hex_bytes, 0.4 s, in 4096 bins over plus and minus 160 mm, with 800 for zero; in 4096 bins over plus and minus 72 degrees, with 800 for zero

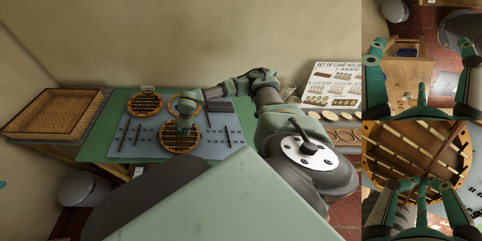R 15 585 365, -6 100 0, 100 6 -2, 1, tips 0 -12 146, 5 4 145, -6 4 145. L -515 328 10, 0 100 0, 86 0 51, 142, tips 0 82 147, 71 -41 147, -71 -41 147. Base. Head -30 53. Camera 645, 0 80 60, 100 0 0

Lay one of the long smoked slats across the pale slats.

8057FC85B7FE7F07F3FED800800800800800800800800800800800800800800800000800800800800800800800800800800800800800800
